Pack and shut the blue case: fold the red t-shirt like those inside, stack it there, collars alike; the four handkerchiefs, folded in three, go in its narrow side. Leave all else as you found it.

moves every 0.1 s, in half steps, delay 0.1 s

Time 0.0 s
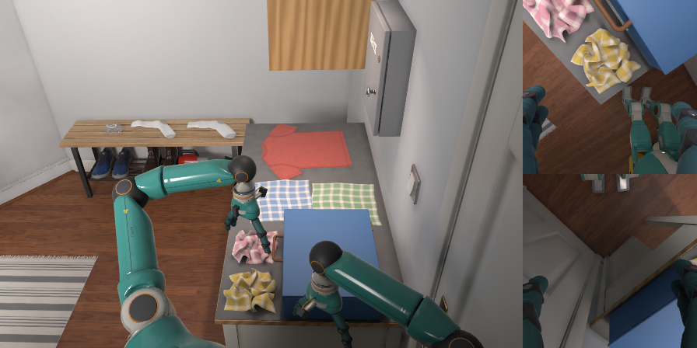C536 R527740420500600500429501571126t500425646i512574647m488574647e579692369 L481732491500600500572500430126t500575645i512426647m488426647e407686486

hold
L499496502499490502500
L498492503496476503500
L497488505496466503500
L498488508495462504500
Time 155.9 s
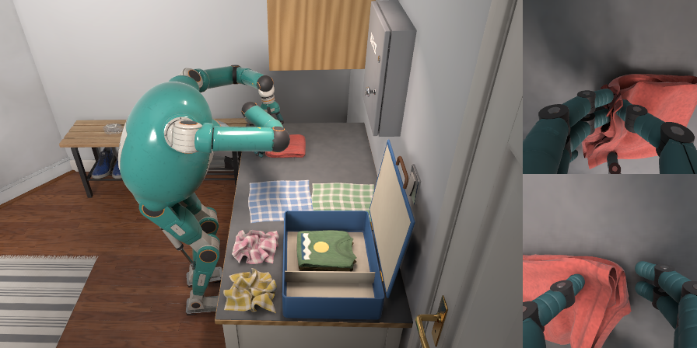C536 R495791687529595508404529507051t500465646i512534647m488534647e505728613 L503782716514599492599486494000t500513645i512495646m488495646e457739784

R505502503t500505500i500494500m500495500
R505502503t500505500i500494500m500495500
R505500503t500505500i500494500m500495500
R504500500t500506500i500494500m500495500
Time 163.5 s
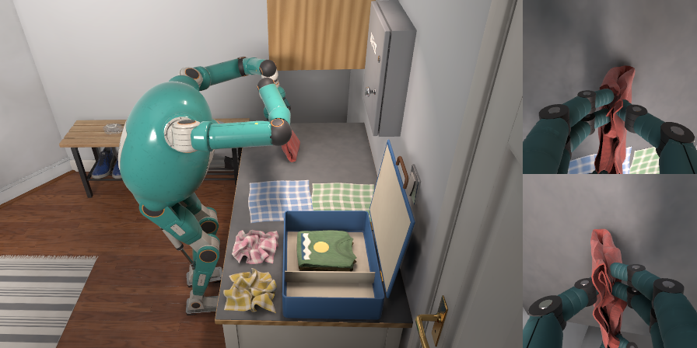C536 R510759677523597512403522507002t500489646i512507647m488507647e505711597 L511760707522597490597477494000t500513645i512496646m488495646e468726777

hold
R506482490501498498500 L505480491501498498500
R512462479500498496500 L508462482501496494500e518466485
R513452473501496494500 L508452473501494494500e521450482
R512454475501496494500 L507454474501494494500e521454479
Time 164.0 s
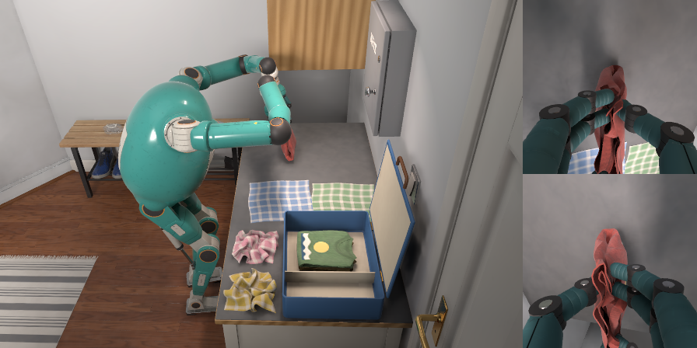C536 R512754674525596512403524506002t500489646i512507647m488507647e505709594 L513754705525596491597475496000t500512645i512496646m488495646e470723776

R513456477498496495500 L506454476501494494500e518456480
R514456476498496495500 L508454477501494494500e515452481
R516458472499494493500 L510458474501494494500e517458477
R517462470501494494500 L509462468499494493500e516460475
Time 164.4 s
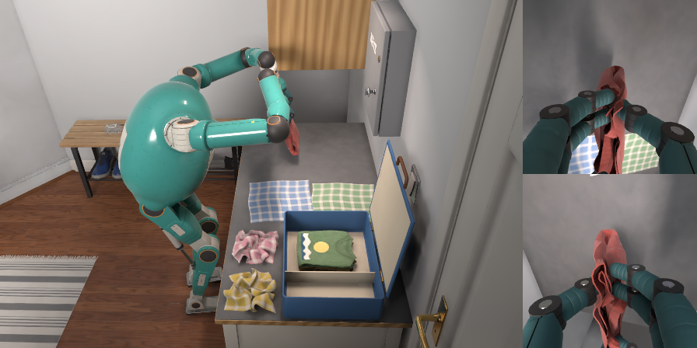C536 R514744669528595513404528502001t500489646i512507647m488507647e504703589 L514744700529595493596471500000t500512645i512496646m488495646e474713772

R517464469501494494500 L510464466499494493500e515456474
R516464468499494493500 L510464466499494493500e515460469
R517464466499494493500 L510464469499492493500
R518462467499494493500 L510462469499492493500
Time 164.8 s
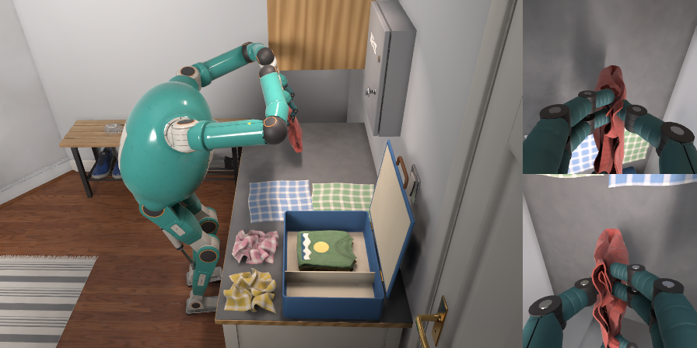C536 R518737662532593515406533498001t500489646i512507647m488507647e501700582 L517736692534594495594466505000t500512645i512496646m488495646e477704766

R517466469499492493500 L510466466499492493500e513466468
R517464469500492491500e484484466 L510464466499494493500e506456473
R517464466500494491500e483482465 L509464468499494493500e506462469
R515464469499496493500 L509464468497494494500e508472470
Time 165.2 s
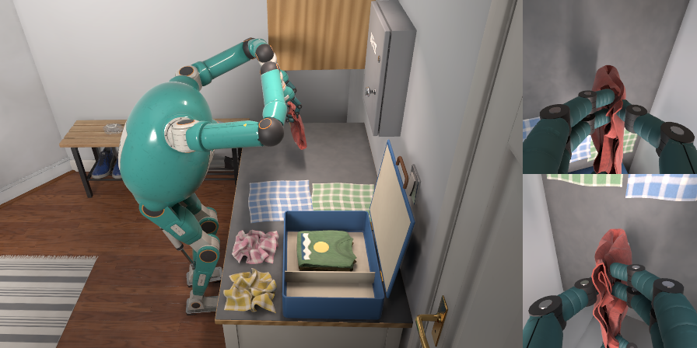C536 R522729655537591517408538493001t500489646i512507647m488507647e498697575 L519729685539592496592461510000t500512645i512497646m488495646e480697759

R510482483499496497500 L506480481497496496500
R506494494
hold
hold
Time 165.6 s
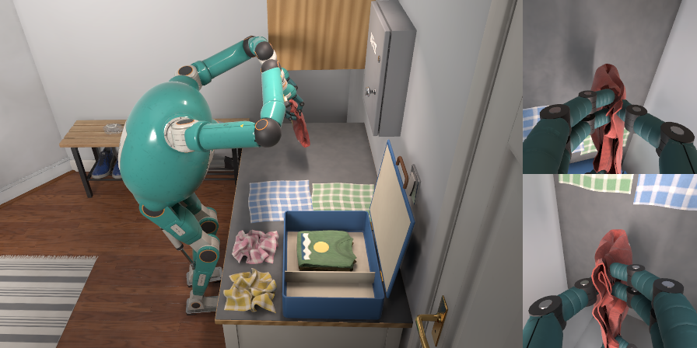C536 R524725652538591518409540491001t500489646i512507647m488507647e496695571 L520725682541591496590459513000t500512645i512497646m488496646e481693755

hold
hold
hold
hold
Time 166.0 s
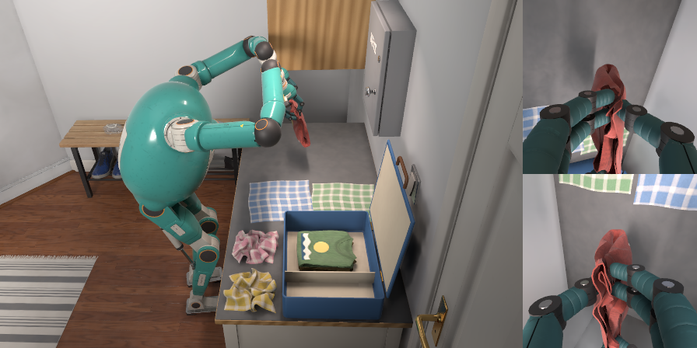C536 R524725652538591518409540491001t500489646i512507647m488507647e496695571 L520725682541591496590459513000t500512645i512497646m488496646e481693755

hold
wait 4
B500499500
B500497499
B501494498
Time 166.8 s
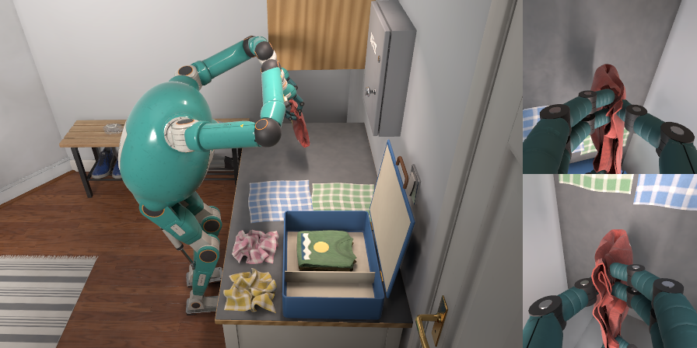C536 R524725652538591518409540491001t500489646i512507647m488507647e496695571 L520725682541591496590459513000t500512645i512497646m488496646e481693755

B501490498
B500487498
B500484497
B501482495
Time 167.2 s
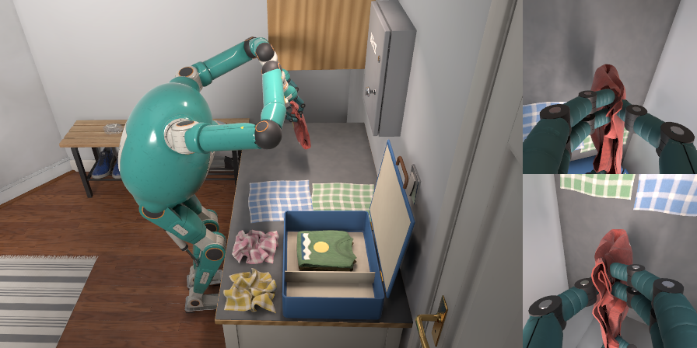C536 R524725647538591517409540491001t500489646i512507647m488507647e496695566 L521725678541591496591459512000t500512645i512497646m488496646e482693750

B501480495
B501477495
B501474494
B501472493
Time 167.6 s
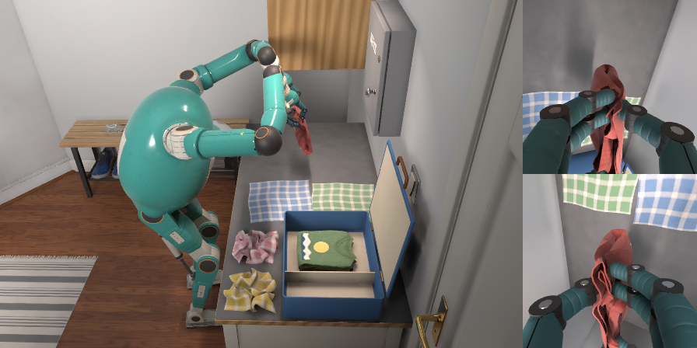C536 R526725637539591517409540493001t500489646i512507647m488507647e496695556 L522725667541591495591459511000t500512645i512497646m488496646e485693741

B501470493
B501468493
B501466492
B501465492
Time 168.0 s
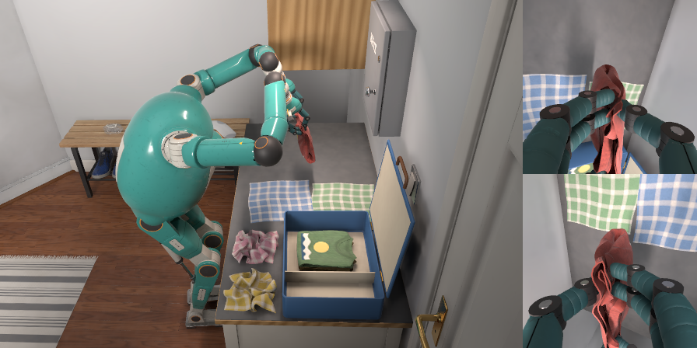C536 R527725621539591516409540495001t500489646i512507647m488507647e496695542 L524725652541591494591459509000t500512645i512497646m488496646e488693726

B501464492
B501462491
B501461491
B501460491
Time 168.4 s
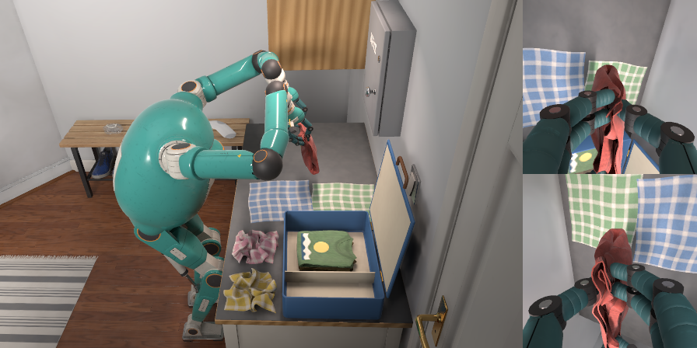C536 R528725603539591515408540497001t500489646i512507647m488507647e495695524 L526725633541591493591459507000t500512645i512497646m488496646e492693708

B501460491
B501460491
B501460491
B501460491
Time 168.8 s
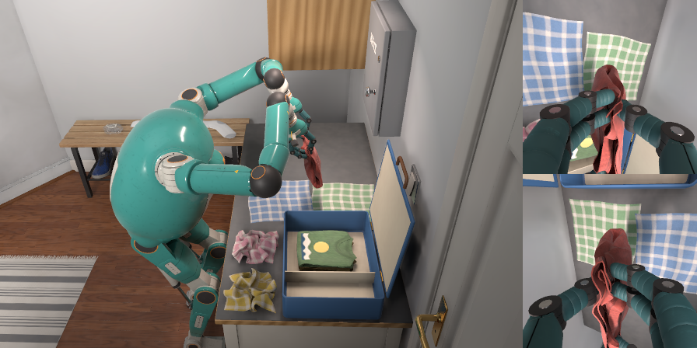C536 R529725582540591514408540499001t500489646i512507647m488507647e494695504 L528725613541591492591459504000t500512645i512497646m488496646e496693689

B501461491
B501461491
B501463491
B501464491
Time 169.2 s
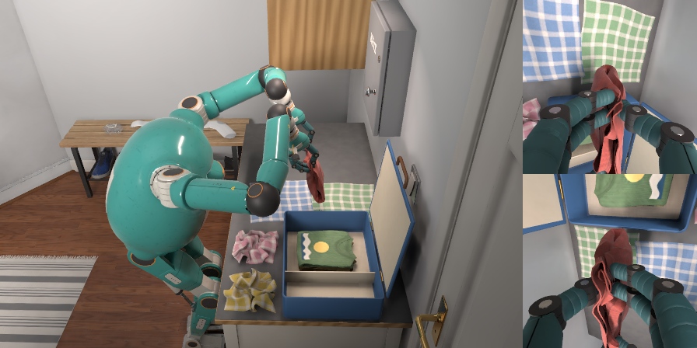C536 R529725562540591513408540502001t500489646i512507647m488507647e492695485 L529725592541591491591459502000t500512645i512497646m488496646e499693669

B501465492
B501467493
B501468493
B501470493
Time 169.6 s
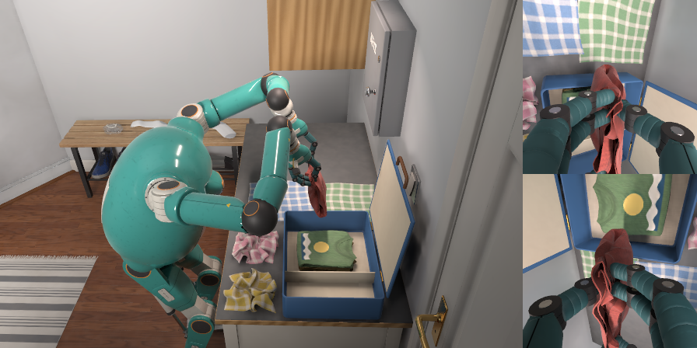C536 R529725543540591512409540504001t500489646i512507647m488507647e490695468 L529725574540591490591459499000t500512645i512497646m488496646e502693652

B501473493
B501475494
B501477495
B501480496
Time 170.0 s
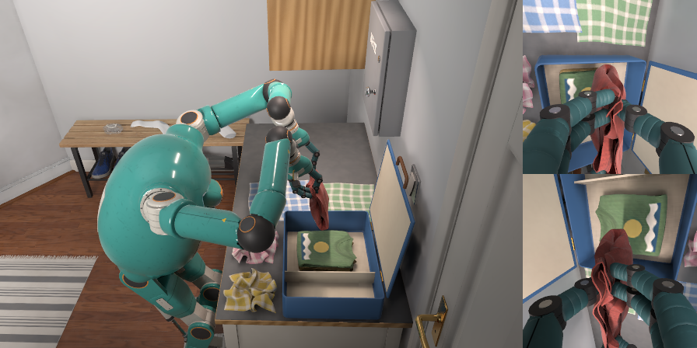C536 R528725529541591511409540506001t500489646i512507647m488507647e488695454 L530725560540591489591459498000t500512645i512497646m488496646e503693638

B500483496
B500486496
B500488497
B501491498
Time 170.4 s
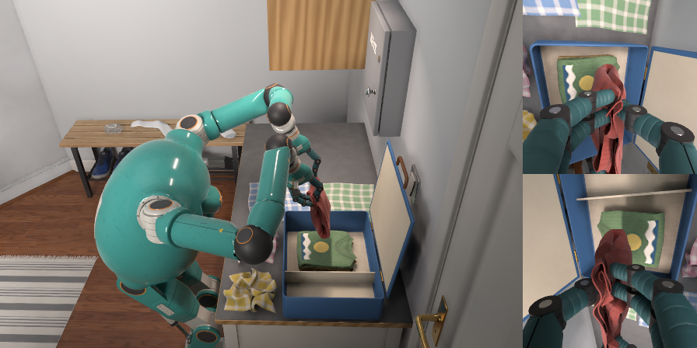C536 R528725520541591511409540507001t500489646i512507647m488507647e486695445 L529725550540591489591459496000t500512645i512497646m488496646e504693629

B501495499
hold
hold
hold
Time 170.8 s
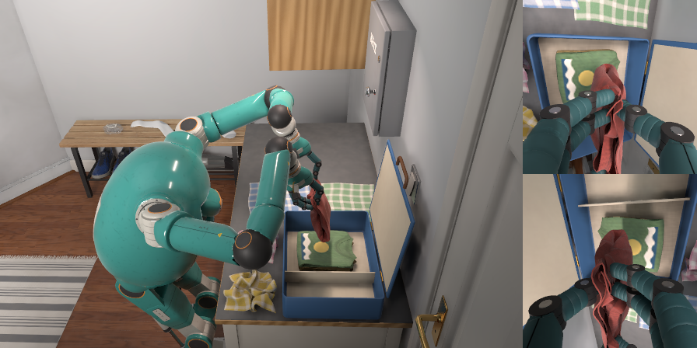C536 R528725517541591511409540507001t500489646i512507647m488507647e486695442 L530725547540591489591459496000t500512645i512497646m488496646e505693626

hold
hold
hold
hold
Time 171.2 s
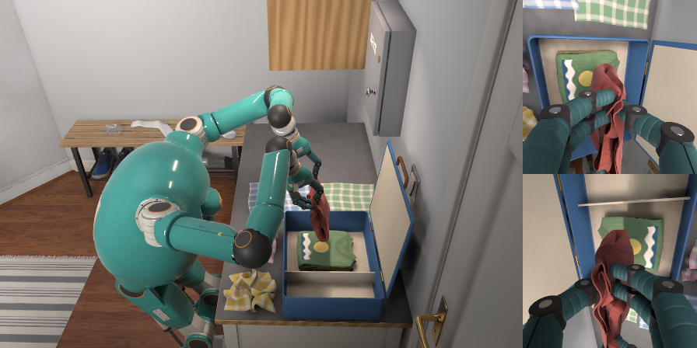C536 R528725517541591511409540507001t500489646i512507647m488507647e486695442 L530725548540591489591459496000t500512645i512497646m488496646e504693626

hold
hold
R494512499500500512500 L494512499502500513500
R488524498500500525500 L488524498503500524500
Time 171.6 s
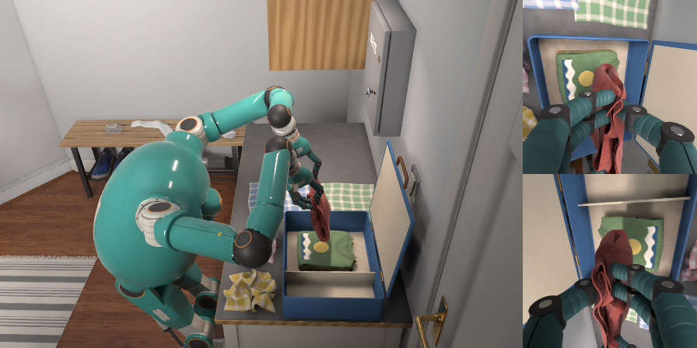C536 R528725517541591511409540507001t500489646i512507647m488507647e486695442 L530725548540591489591459496000t500512645i512497646m488496646e504693626

R488528498500500530500 L488528498504502530500e503502490
R487528499498500529500 L488528498504502530500e500494491
R484528500498500529500 L485528498504500530500e503502490
R485530498500500530500 L485530498502500529500
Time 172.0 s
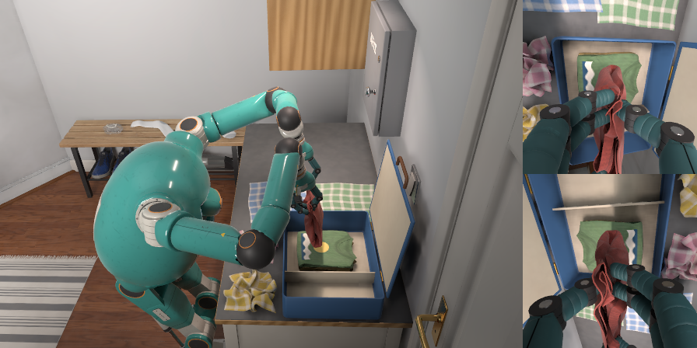C536 R525731517522597510403522507001t500489646i512507647m488507647e488697444 L527731547521597491597478494000t500512645i512497646m488496646e505694624

R494536499501498530500 L494536499502502529500
R503540499501498528500 L503538499502502529500
R507544499501498528500 L505544498502500529500
R505542498502500526500 L504540500502500526500
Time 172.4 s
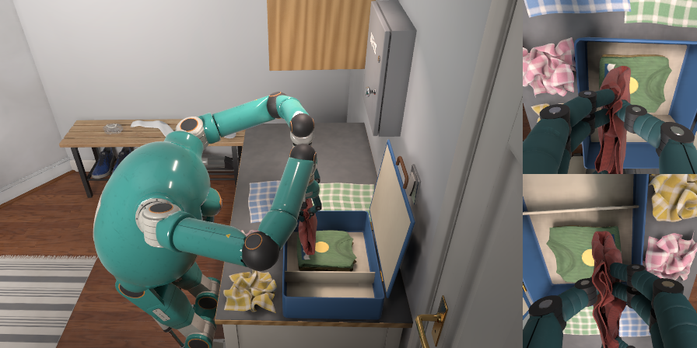C536 R522738517501599510400500506001t500489646i512507647m488507647e491702447 L524738547500600493600500493000t500512645i512496646m488495646e507699622

R503526499501500514500 L503524499500500516500
hold
R499498502500500500500 L500500500
hold
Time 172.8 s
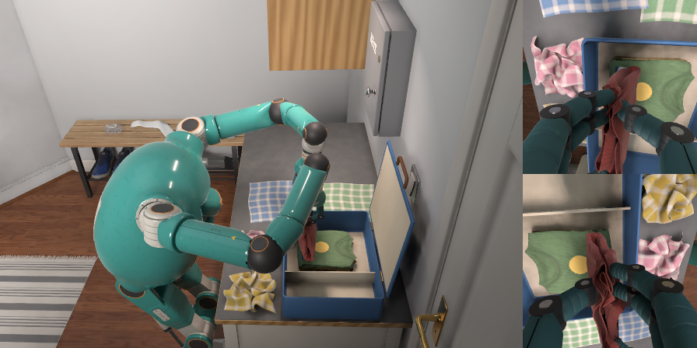C536 R523744516489599511401488506001t500489646i512507647m488507647e492706449 L525744547487599494599513494000t500512645i512496646m488495646e508703620

R500500500
hold
hold
hold
R500488500 L499488502
